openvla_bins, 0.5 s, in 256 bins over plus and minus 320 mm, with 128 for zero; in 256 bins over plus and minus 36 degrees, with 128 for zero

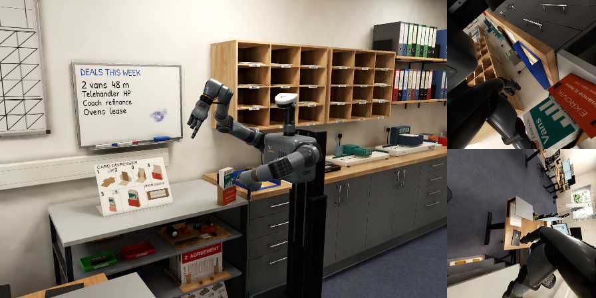R -135 -89 1647, -40 78 48, -23 42 -88, 70, tips 17 -13 122, 29 104 124, 6 44 75, -13 40 66. L 93 170 2085, -73 -9 67, -68 13 -72, 96, tips 17 22 117, 30 -115 118, 6 -116 120, -19 -116 116. Base. Camera 1614, 0 -98 -19

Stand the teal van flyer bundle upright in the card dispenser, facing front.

done
